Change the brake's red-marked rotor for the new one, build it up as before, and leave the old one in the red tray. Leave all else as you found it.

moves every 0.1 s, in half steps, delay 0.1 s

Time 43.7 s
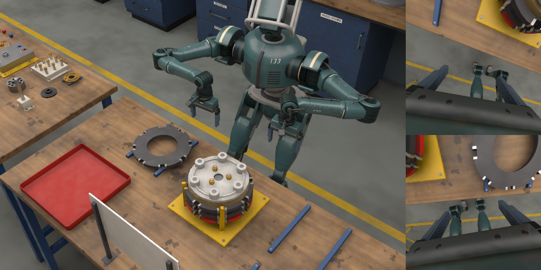C543 R491831635500600500417500556110e445788693 L569826587499600500418500557110e643782587

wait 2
L494500496498502502500
L487502491494506506500
L479502483492508508500
L471500476489512513500e494498498
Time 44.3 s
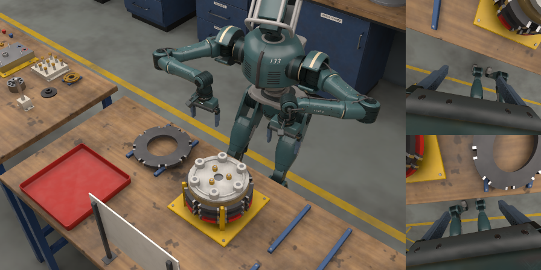C543 R491831635500600500417500556110e445788693 L566826585496600497420498560110e643783586

L460500470483516517500e492494498
L454498464479520519500e492494498
L446492459475524521500e494492498
L439488453469528522500e488494497
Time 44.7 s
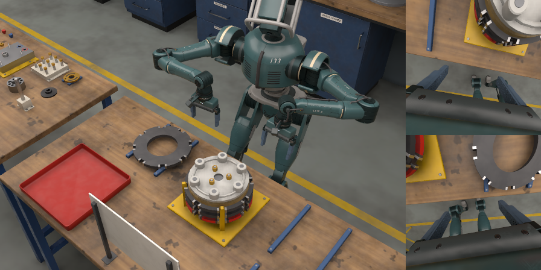C543 R491831635500600500417500556110e445788693 L557826579483597486428497570110e642782586

L431480450463534522500e492492496
L425474448457540524500e490496497
L421462448451544525500e488496497
L419454452445548521500e488490497
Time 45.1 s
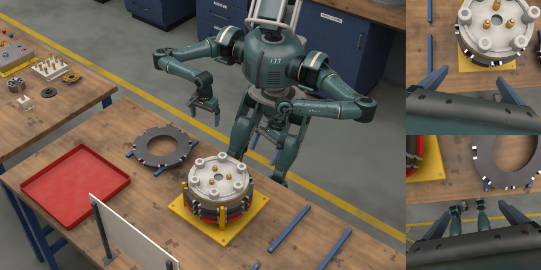C543 R491831635500600500417500556110e445788693 L540820567456583464453513587110e639780585

L416442459439554519500e486490497
L414432469433558518500e486492497
L413424483425560516500e486490497
L414414497417562513500e484486497
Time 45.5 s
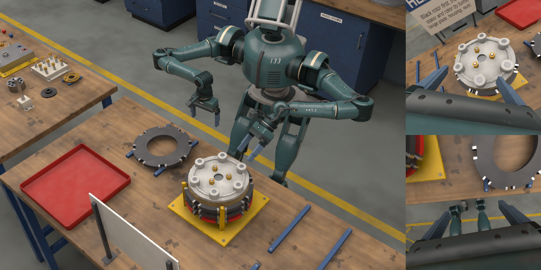C543 R491831635500600500417500556110e445788693 L523808560432558455482547587110e636778584

L419410512410564511500e482488497
L426408530402566509500e486484499
L434408546396564508500e484484499
L443414561392562506500e482482499
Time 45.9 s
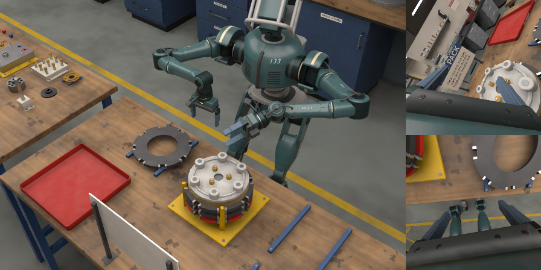C543 R491831635500600500417500556110e445788693 L504785566406518470510596526110e631774584

L454422571388562504500e482484499
L466434578384560504500
L480450581380558507500
L490468579380558507500
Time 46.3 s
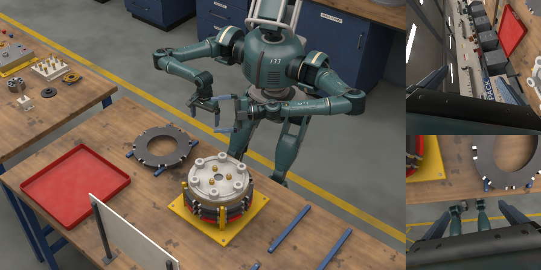C543 R491831635500600500417500556110e445788693 L497772580400503502501586449110e628770584

L500488572382558506500
L511506561384556504500
L521522547388556504500
L530534530392558500500
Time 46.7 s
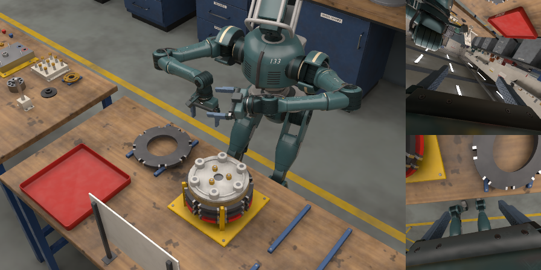C543 R491831635500600500417500556110e445788693 L499771596411520540460504408110e622765584

L537546514398558496500e480474507
L544548498403556493500e482470509
L549548483411556489500
L554544469419554484500
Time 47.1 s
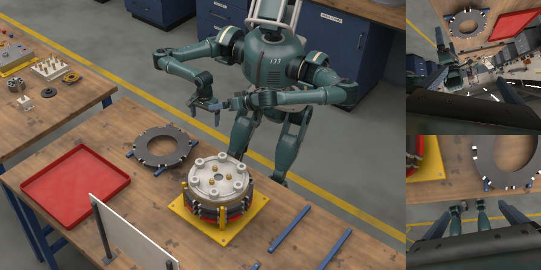C543 R491831635500600500417500556110e445788693 L508782596432557545427451453110e619759586

L558536459429552480500
L560528453437550477500
L561520451445546475500
L561510449452542473500
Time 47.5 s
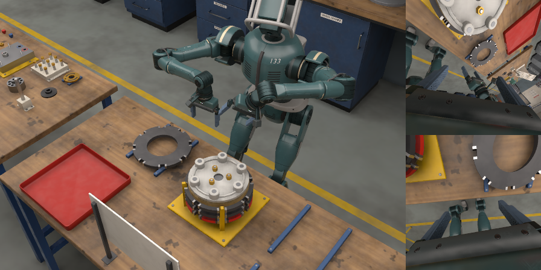C543 R491831635500600500417500556110e445788693 L519788587455583533413451504110e616756587

L559502451458538472500
L556496455465532474500e488488505
L552492459471528474500
L546490463479524475500
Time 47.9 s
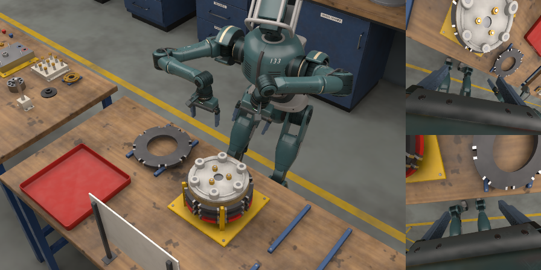C543 R491831635500600500417500556110e445788693 L532788576479597514412475540110e614752589

L540488470483518479500
L535486476485514483500
L529488482489512485500
L519492489493508488500e494500500
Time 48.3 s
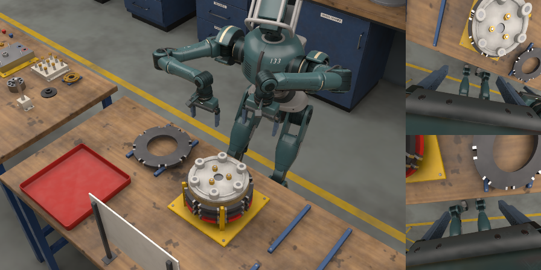C543 R491831635500600500417500556110e445788693 L541785569497600502416496555110e612749591

L512496493496504492500
L506498496
hold
hold
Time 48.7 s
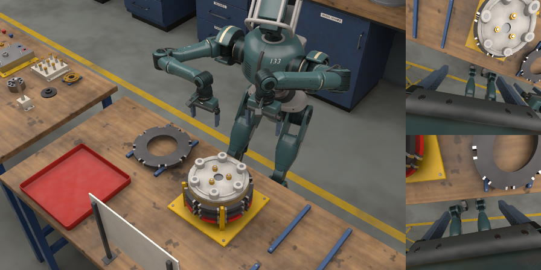C543 R491831635500600500417500556110e445788693 L543784568500600500417500556110e612750591

R498500500500504500460
R492496498500524500460
R482492497500550500460 L498502504500502500460
R470488494500578500460 L487510519500510500460
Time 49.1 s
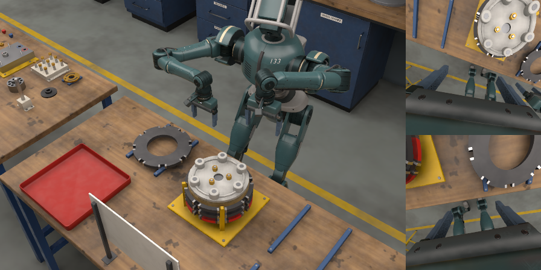C543 R489830634500600500429500571089e445788694 L543785569500600500418500557110e612750591

R462484494500598500467 L472520538500522500460
R460482494500608500500 L455530559500534500460
R460484494500610500500 L446538573500540500465
R460484492500610500500e497486512 L442540581500544500500
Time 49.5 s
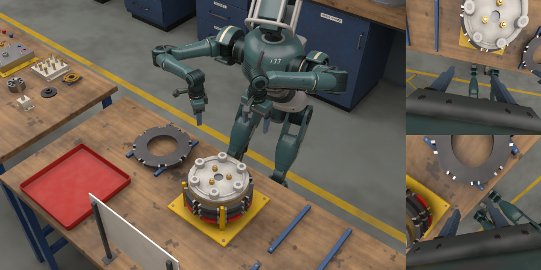C543 R482827633500600500490500600057e444786696 L536789578500600500430500571078e609751590

R460484492500610502500e497484512 L442542581500546500500
R460482494500610502500e498486508 L440542581502546500500
R460484494500610500500e498488508 L440542581502546500500
R460484492500610500500e498488508 L440540581500546500500
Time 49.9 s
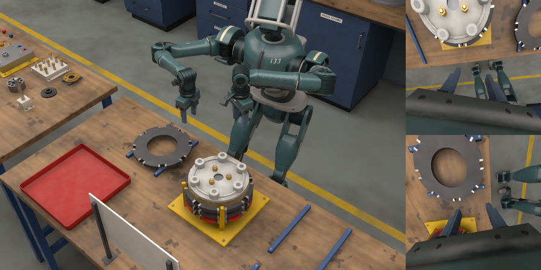C543 R472822631500600500575500566056e443783699 L521800599500600500463500593056e595753591

R460484492500610500500e500486504 L442542581500546500500
R460484494500610502500 L442542581502544502500
R460482494500610502500 L444540577500542502500e435512522
R462482492500610500500 L455532563500534500500e445508523
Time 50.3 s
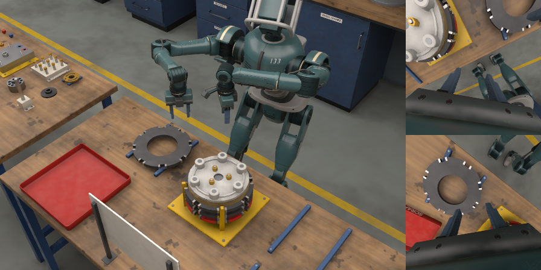C543 R463819629500600500599500489056e443780700 L509809617500600500496500600056e581756595

R462484492500610500500 L468522544500524500500
R462484492500610502500 L483512521500514500500
R460484492500610502500 L494502506
R460482494500610502500
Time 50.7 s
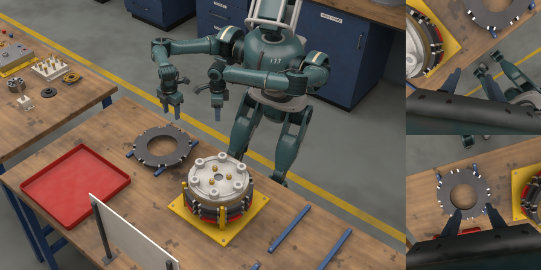C543 R454815628500600500558500418056e444778700 L504812623500600500508500600056e575757597

R462484494500604502500
R470488494500584500500
R480492497500560500500
R490494499500532502500
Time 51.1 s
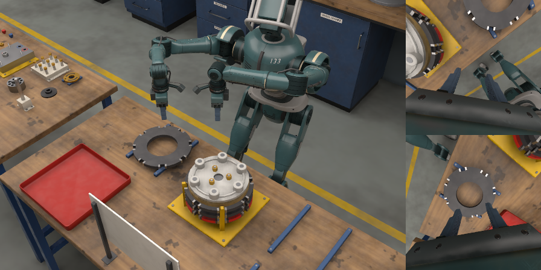C543 R448812627500600500497500400056e444777699 L504812623500600500508500600056e575757597

hold
R500500500500502500500
hold
hold
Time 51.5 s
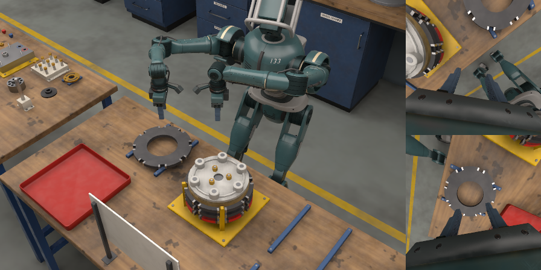C543 R447812627500600500492500400056e444776699 L504812623500600500508500600056e575757597

hold
B501502500
B503506499
R500500498 B506510497
B508513496
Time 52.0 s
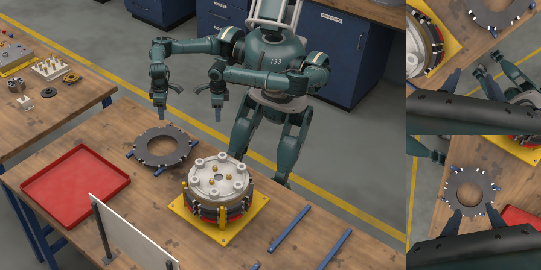C543 R448812625500600500492500400056e445777697 L505812621500600500508500600056e576757595

B510517496
B512521496
B515524495
B516527494
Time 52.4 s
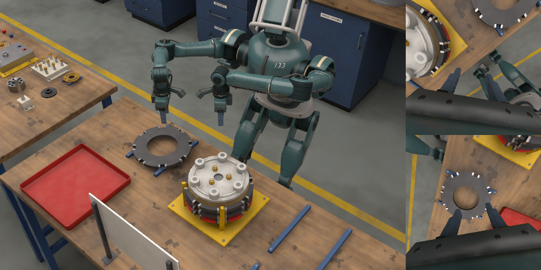C543 R451812617500600500490500400056e450777690 L509812612500600500510500600056e579757585

B518529493
B519531492
B520533492
B521535492
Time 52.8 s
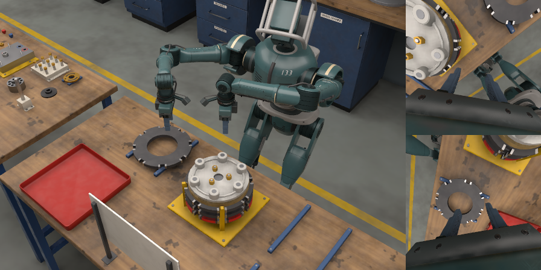C543 R456812605500600500488500401056e456777678 L513812599500600500512500599056e583757571

B522537491
B522538491
B522538491
B523537491
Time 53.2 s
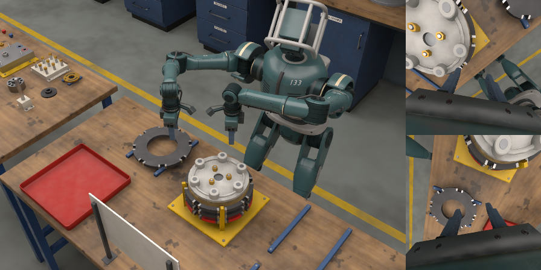C543 R462812591500600500485500401056e464777664 L518812583500600500515500599056e587757553

B523537491
B522536492
B521535492
B520533492
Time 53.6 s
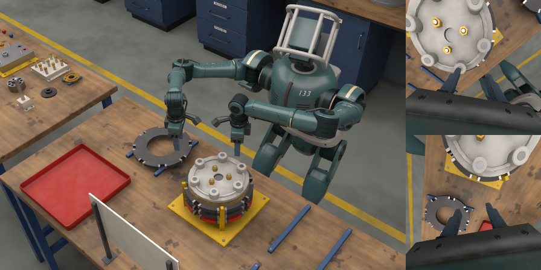C543 R466812578500600500483500401056e469777653 L522812569500600500517500599056e590757540

B518531493
B517529493
B516526494
B514523495
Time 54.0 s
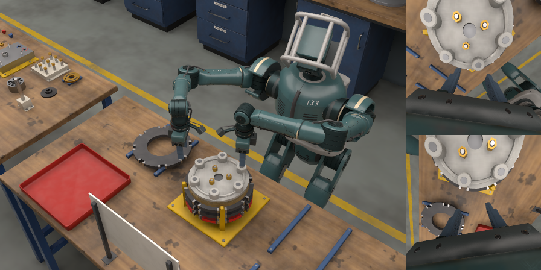C543 R470812566500600500481500402056e475776640 L526812556500600500519500598056e593757524

B511520495
L500500502 B509517496
B508513497
B506509498
